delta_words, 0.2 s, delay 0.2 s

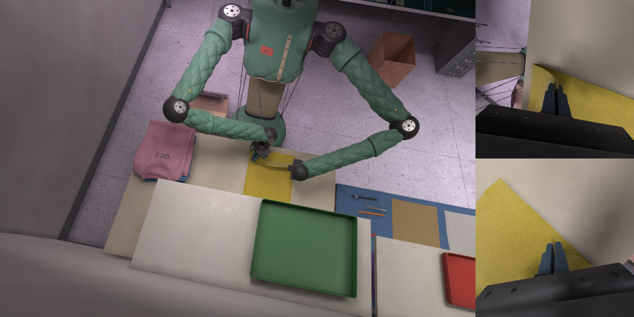R 145 1379 555, -31 90 -31, -71 0 71, 4. L 371 1363 502, 8 89 44, -17 45 -88, 3. Camera 1434, 3 93 38, 100 -4 0

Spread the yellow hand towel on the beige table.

R left 5 down 23 near 24 tipaway 0 close 4 L left 6 down 32 near 29 tipaway 4 tipright 1 close 3
